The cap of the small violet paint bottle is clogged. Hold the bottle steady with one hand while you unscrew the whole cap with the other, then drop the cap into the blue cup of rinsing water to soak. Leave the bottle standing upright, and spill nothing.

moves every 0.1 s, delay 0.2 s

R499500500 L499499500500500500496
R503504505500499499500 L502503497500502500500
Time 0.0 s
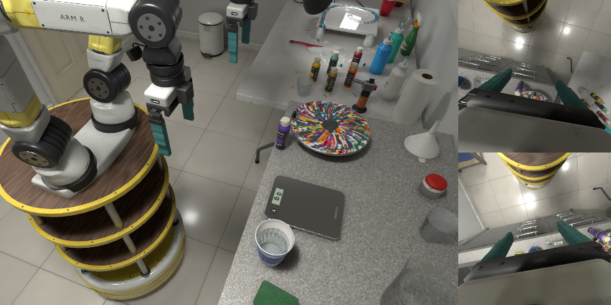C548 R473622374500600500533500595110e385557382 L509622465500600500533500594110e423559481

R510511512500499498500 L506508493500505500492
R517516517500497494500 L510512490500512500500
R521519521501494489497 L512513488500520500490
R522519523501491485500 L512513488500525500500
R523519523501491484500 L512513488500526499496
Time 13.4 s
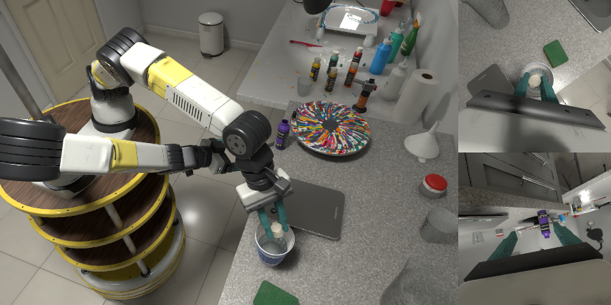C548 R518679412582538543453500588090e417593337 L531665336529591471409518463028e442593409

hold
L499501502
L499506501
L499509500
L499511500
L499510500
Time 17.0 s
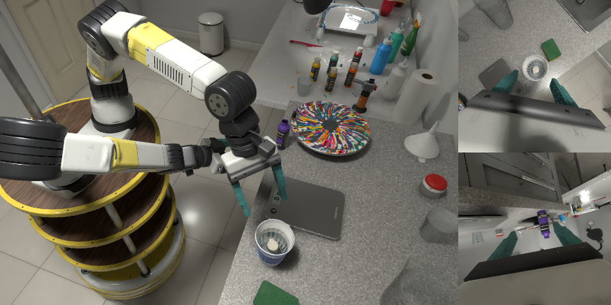C548 R518679412582538543453500588090e417593337 L523648343529591471409518463080e433581417

hold
hold
hold
hold
hold
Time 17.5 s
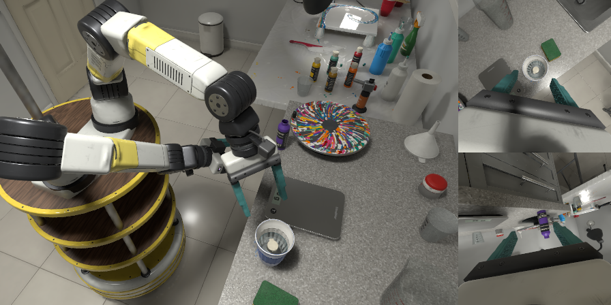C548 R518679412582538543453500588090e417593337 L523648343529591471409518463080e433581417

done
